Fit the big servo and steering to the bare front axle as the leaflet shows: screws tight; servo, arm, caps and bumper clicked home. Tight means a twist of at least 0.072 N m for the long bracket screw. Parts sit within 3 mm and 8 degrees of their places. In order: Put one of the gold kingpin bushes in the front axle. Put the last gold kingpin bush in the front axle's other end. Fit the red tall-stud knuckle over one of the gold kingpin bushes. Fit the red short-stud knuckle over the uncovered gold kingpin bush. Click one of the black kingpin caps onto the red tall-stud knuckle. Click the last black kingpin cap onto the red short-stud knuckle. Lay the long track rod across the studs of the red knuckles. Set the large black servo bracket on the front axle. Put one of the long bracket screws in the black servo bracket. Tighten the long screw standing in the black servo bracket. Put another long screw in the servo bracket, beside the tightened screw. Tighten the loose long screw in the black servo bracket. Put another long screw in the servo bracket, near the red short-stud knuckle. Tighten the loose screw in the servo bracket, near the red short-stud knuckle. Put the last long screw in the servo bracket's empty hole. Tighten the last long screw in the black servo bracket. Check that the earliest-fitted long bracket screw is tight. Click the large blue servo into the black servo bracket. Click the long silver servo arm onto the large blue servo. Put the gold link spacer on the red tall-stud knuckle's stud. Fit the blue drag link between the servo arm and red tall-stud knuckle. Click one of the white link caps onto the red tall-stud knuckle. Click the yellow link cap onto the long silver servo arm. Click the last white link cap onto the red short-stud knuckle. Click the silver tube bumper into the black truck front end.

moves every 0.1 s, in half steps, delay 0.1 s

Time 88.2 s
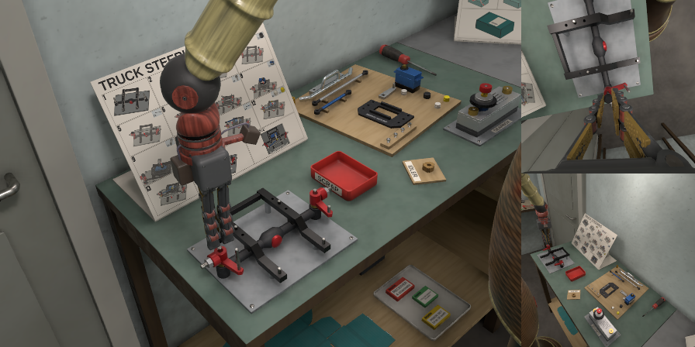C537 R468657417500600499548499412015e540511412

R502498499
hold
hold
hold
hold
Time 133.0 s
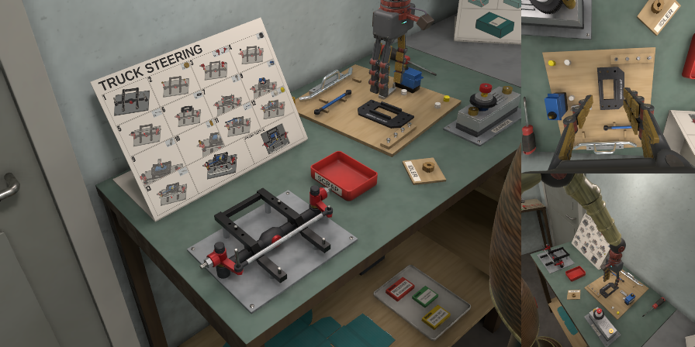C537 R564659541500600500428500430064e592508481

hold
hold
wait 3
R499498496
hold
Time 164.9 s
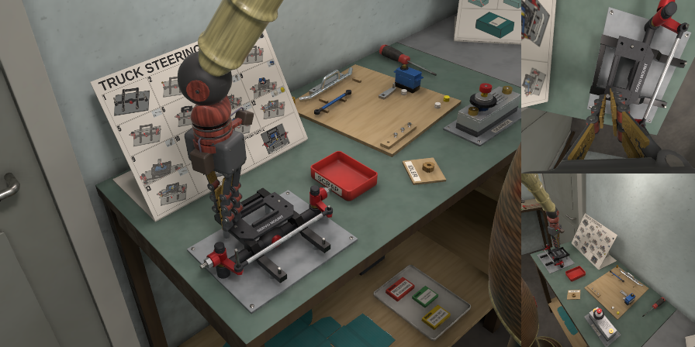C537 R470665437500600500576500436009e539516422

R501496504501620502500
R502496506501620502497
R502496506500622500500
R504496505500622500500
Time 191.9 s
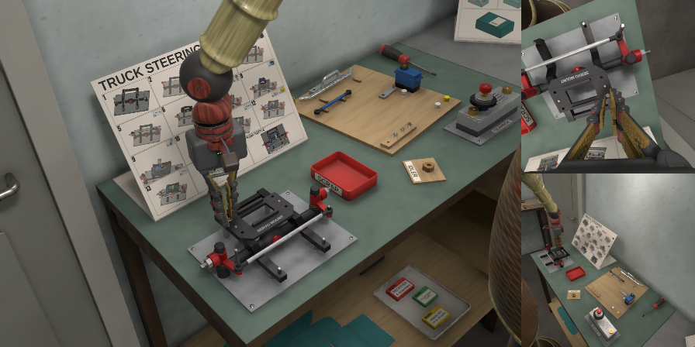C537 R470665439500600500408500462010e539517424

R499496496500430500500
R499496498498412501500
R501496497498414501495
R501496497500446500500
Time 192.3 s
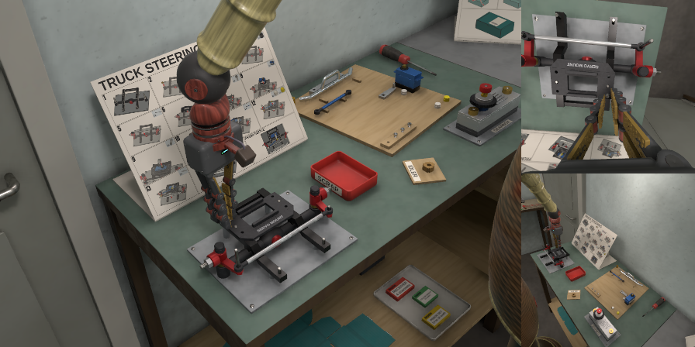C537 R470665439500600500442500419012e538517424

hold
hold
R504496501501508502500
R505496503501536502500
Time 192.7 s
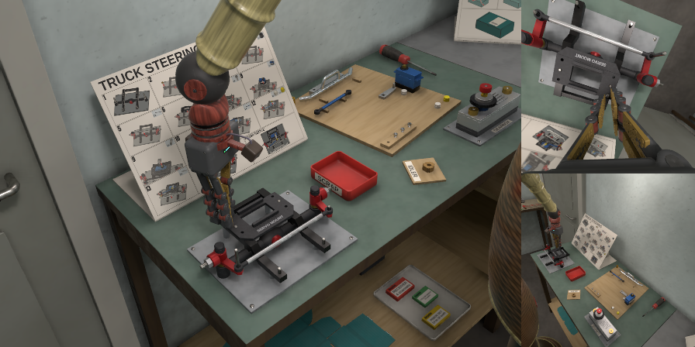C537 R470665439500600500449501414010e538517423

R504494501498568501500
R504494501500586500500
R506494500500586500505
R504494499500556500500
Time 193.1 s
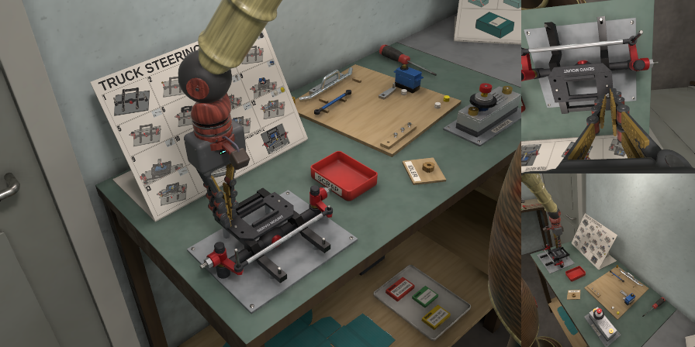C537 R470665439500600500415500448008e539517424

R501494497500516500500
R499494496500468500500
R499496496499430503500
R499498496498412501500
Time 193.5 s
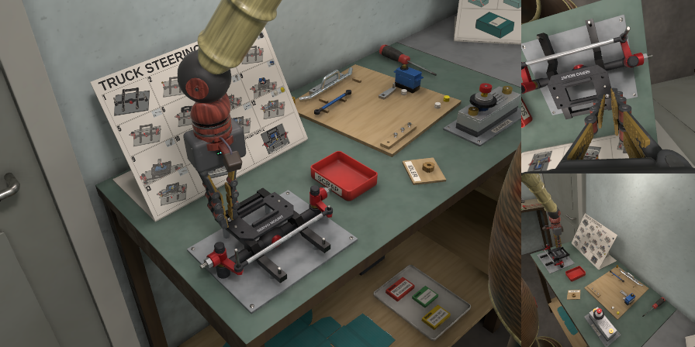C537 R470665439500600500415500448013e539517424

R501496497500414500494
R499494498500446500500
R504496499
hold
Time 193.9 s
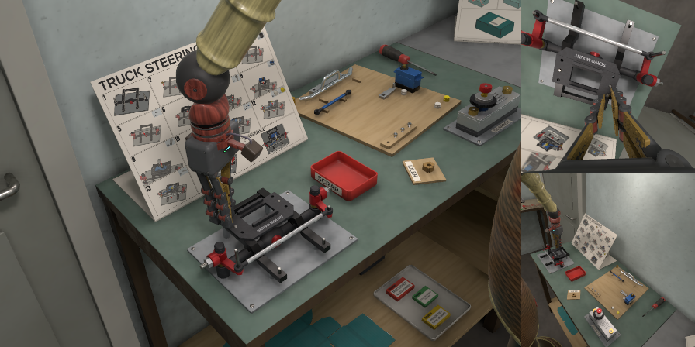C537 R469665439500600500449500414012e538517424

R504496499501508502500
R504496499501536502500
R504496501500568500500
R506496500500586500500
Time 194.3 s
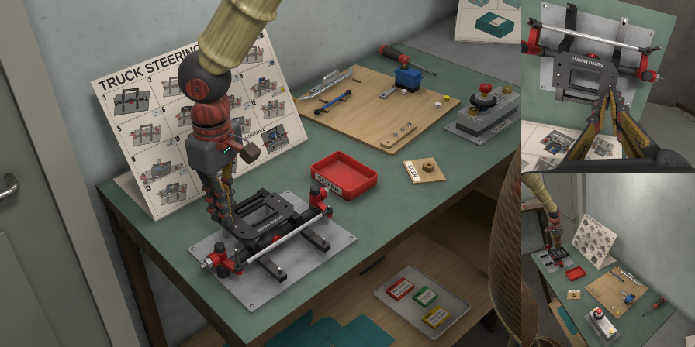C537 R470665439500600500430500429008e539517424

R506496500500586500505
R504496499500558500500
R501496497500518500500
R499496496498468501500
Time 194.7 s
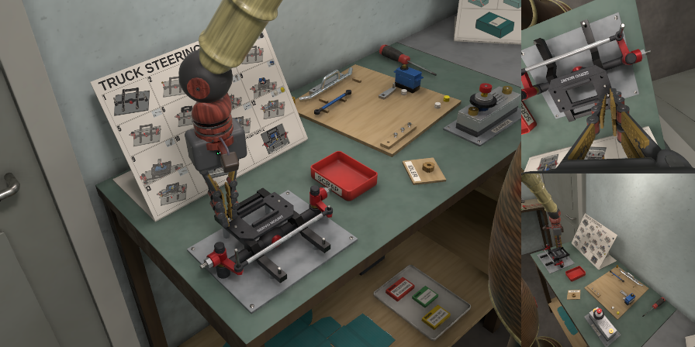C537 R470665440500600501408501462008e539517424

R498496494498430501500
R499496496500412500500
R501496497501416502495
R501496497498446501500
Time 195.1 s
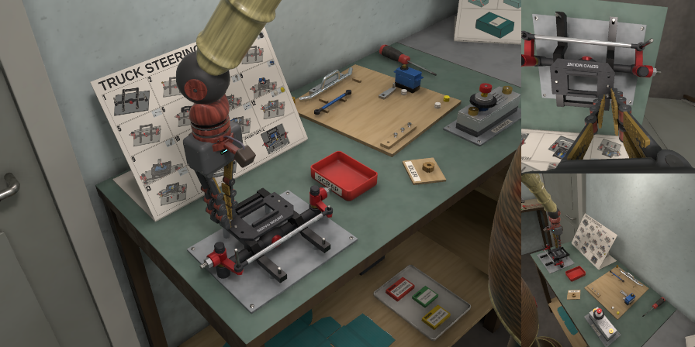C537 R469665439500600500436501423013e538517424

hold
R502496499500498500500
R502496499501508502500
R502494499501538502497
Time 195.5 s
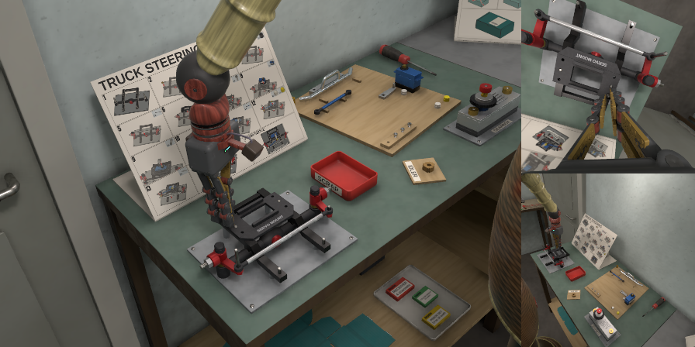C537 R470665439500600500448500415008e538517424

R504494501500570500500
R504494501500586500500
R504494501501586502505
R504494499501558502500
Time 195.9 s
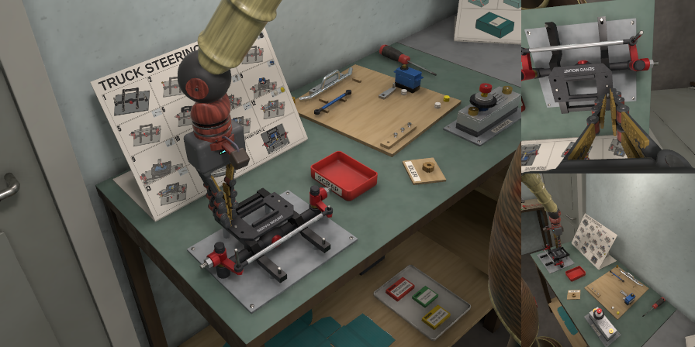C537 R470665439500600500415500447007e539517424

R501494497500518500500
R499494496500468500500
R499496496500430500500
R499496498498412501500
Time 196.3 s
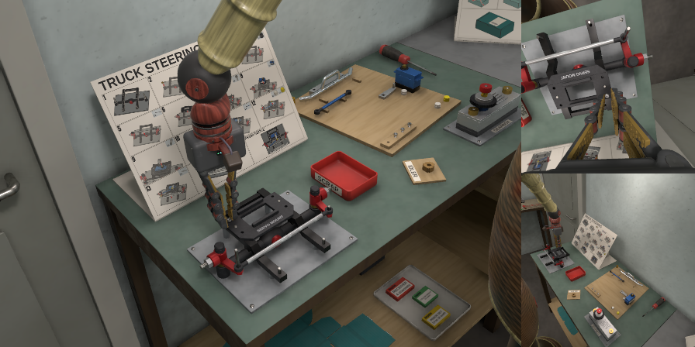C537 R470665439500600500415500447013e539517424

R499496498498416501495
R501496497501448502500
R504498499500480500500
R504496499500498500500
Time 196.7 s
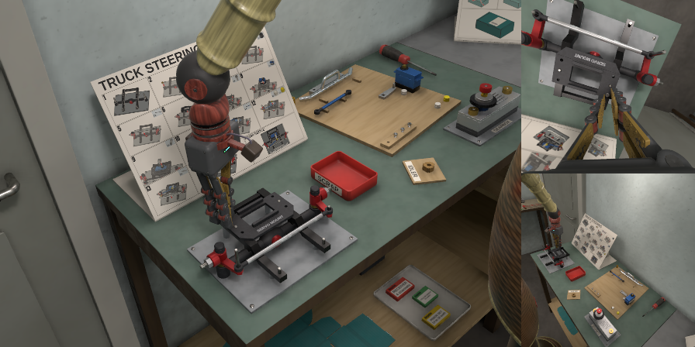C537 R469665439500600500449500414012e538517424

R502494499500508500500
R502494499500538500500
R504494501501568502500
R504494501501586502497
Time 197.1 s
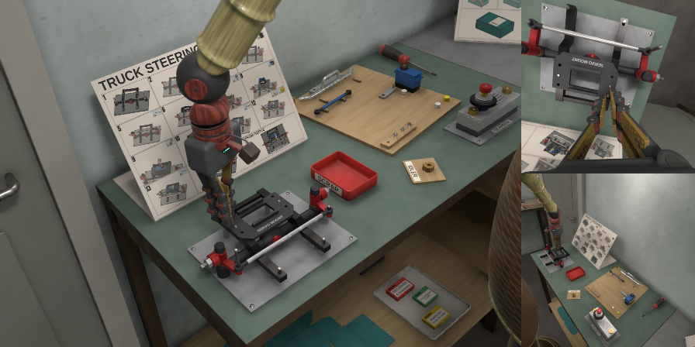C537 R470665439501600500435500424008e538517424

R504494501500586500505
R504494499500556500500
R501494497500518500500
R499494496499468503500
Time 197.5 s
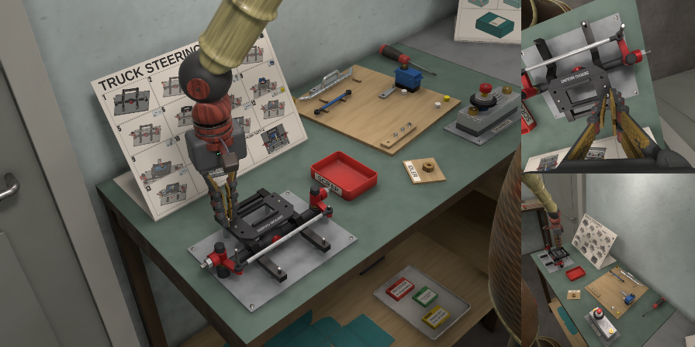C537 R470665439500600500408501462011e539517424

R499496496498430501500
R499496498500412500500
R499496498500416500500
R501496497500446500500
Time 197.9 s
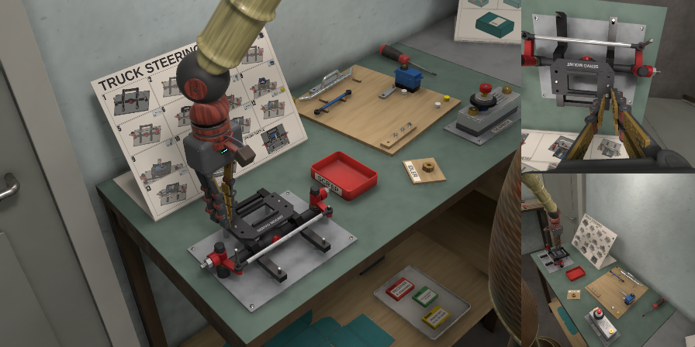C537 R469665439500600500436500423013e538517424

hold
hold
hold
R504496501501500502495
hold
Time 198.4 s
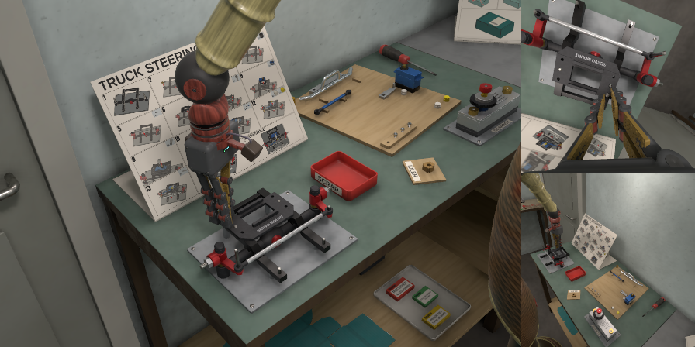C537 R469665439500600500449500414013e538517423

R504496499500502500500
R504496499500508500500
R504496501500536500500
R505496503500568500500
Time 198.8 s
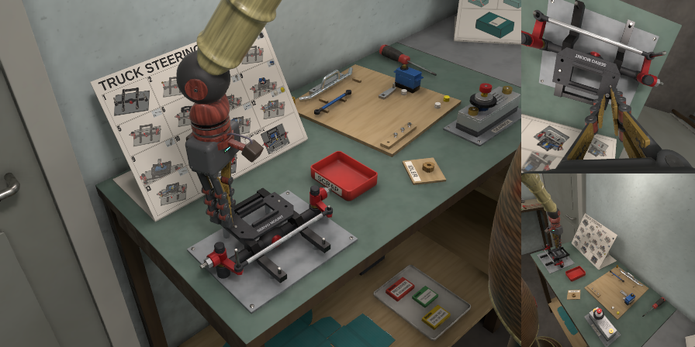C537 R470665439500600500447500415010e539517423

R505496503500586500497
R504496501501584502504
R504496501501554502500
R502496499500516500500
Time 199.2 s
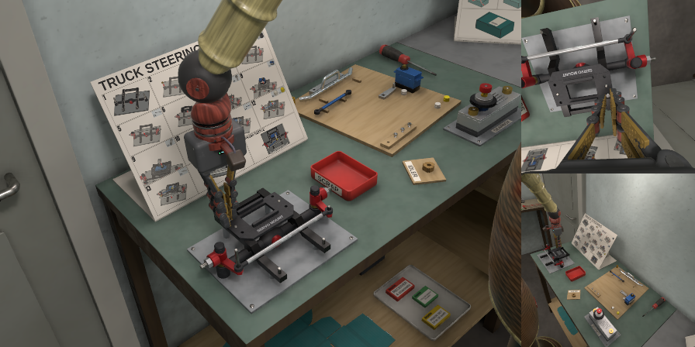C537 R470665439500600500411500455008e539517424

R499496498500468500500
R499496496498428501500
R501496496498410501500
R501496497500416500495
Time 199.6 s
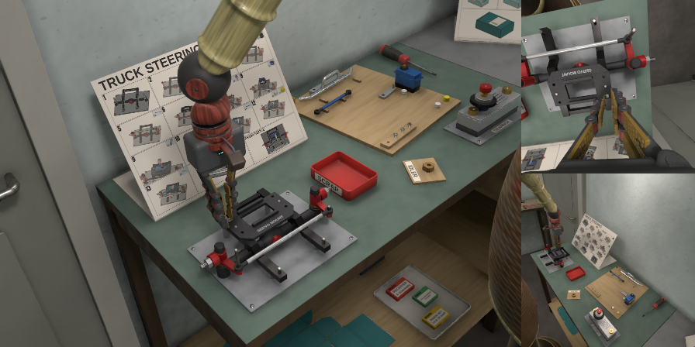C537 R470665439500600500425500434012e539517424

R501496497500448500500
R503496497500480500500
R504496499
R504496501501508502500
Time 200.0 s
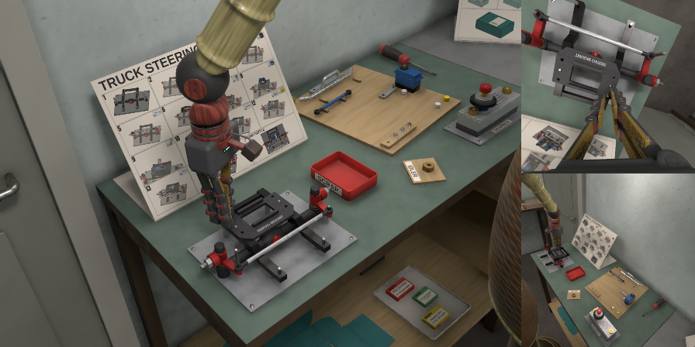C537 R469665439500600500449500414012e538517424

R504496499501538502500
R504496501500570500500
R504496501500586500500
R504496501500584500505
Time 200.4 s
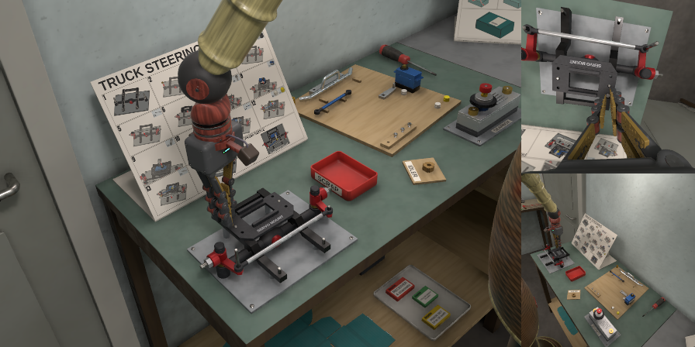C537 R470665439500600500429500429008e539517424

R504496499500556500500
R502496499500518500500
R499496496500468500500
R499496496498430501500
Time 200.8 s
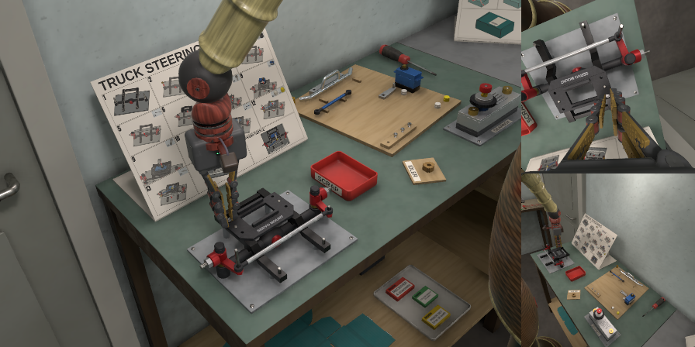C537 R470665439500600500408500462013e539517424

R501496497499412503500
R499496498501416502494
R501496497500446500500
hold
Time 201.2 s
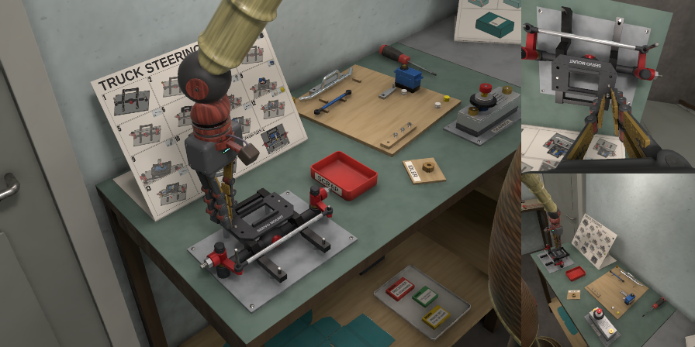C537 R469665439500600500446500416013e538517424

hold
R504496499500508500500
R504496499500538500500
R504496501500570500500
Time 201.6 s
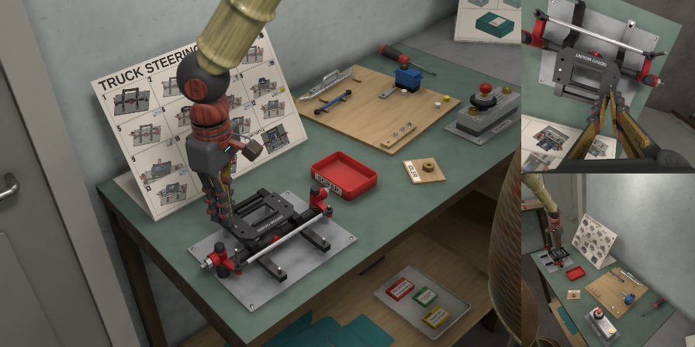C537 R470665439500600500448500415008e538517424

R506496500501586502500
R506494500501586502505
R504494499500556500500
R501496497500518500500
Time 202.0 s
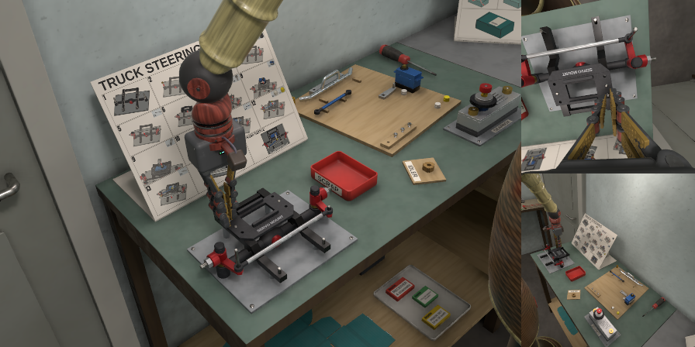C537 R470665440500600500411500454008e539517424

R499494496500468500500
R498496494498430501500
R498496494498412501500
R501496497498416501494
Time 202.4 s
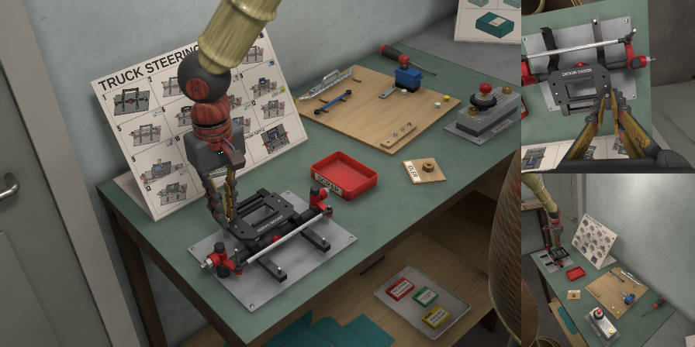C537 R470665439500600500425500434013e538517424

R502496499500446500500
hold
hold
R504496499501508502500
